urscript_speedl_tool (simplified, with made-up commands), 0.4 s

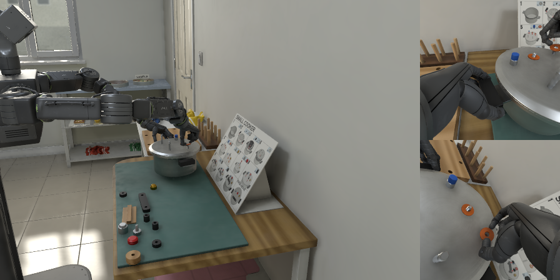R -91 490 1338, 0 100 0, 63 0 78, 11, tips 14 22 91, 15 55 92, 5 38 54, -8 35 48, -18 34 44. L -216 533 1486, 27 77 -58, -90 -1 -43, 61, tips 13 -9 105, 17 -83 106, 3 -84 105, -10 -80 102, -23 -79 90. Base. Camera 624, 0 33 94, 100 0 0

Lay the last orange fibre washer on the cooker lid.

right: speedl(in_tool([-0.002, -0.003, 0.002, 0.00, 0.02, 0.00]), a=5)
right: rq_move(255)
right: set_thumb([0.000, 0.000, 0.000])
right: set_index([0.000, 0.000, 0.000])
right: set_middle([0.000, 0.000, 0.000])
right: set_ring([0.000, 0.000, 0.000])
right: set_little([0.000, 0.000, 0.000])
left: speedl(in_tool([0.000, 0.000, 0.000, 0.00, 0.00, 0.00]), a=5)
left: rq_move(108)
left: set_thumb([0.000, -0.005, -0.001])
left: set_index([-0.001, 0.004, 0.000])
left: set_middle([0.001, 0.000, -0.001])
left: set_ring([0.000, -0.001, 0.000])
left: set_little([0.000, 0.000, 0.000])
set_base([0.000, 0.000, 0.000])
